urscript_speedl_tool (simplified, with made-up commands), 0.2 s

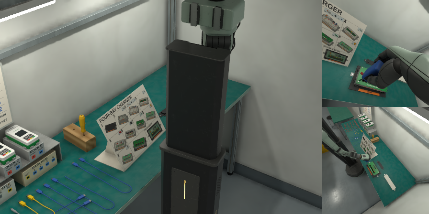R 151 1183 2053, 1 100 -1, -68 2 73, 35, tips 24 28 149, 29 83 150, 7 82 150, -14 52 67. Base. Camera 1428, 0 53 85, 100 0 0

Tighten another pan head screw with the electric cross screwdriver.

speedl(in_tool([-0.001, -0.005, 0.016, -0.01, -0.02, 0.04]), a=5)
rq_move(211)
set_thumb([-0.007, -0.004, 0.000])
set_index([0.005, 0.000, -0.002])
set_middle([0.001, -0.007, -0.003])
set_ring([0.000, 0.000, 0.000])
set_base([0.000, 0.000, 0.00])
